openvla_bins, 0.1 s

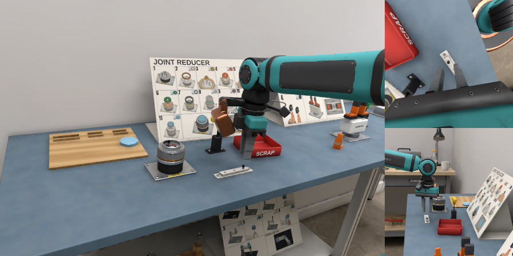R 151 70 794, -9 93 37, 15 37 -91, 24. Camera 1258, 8 -93 -37

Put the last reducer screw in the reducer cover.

128 129 128 128 128 128 56
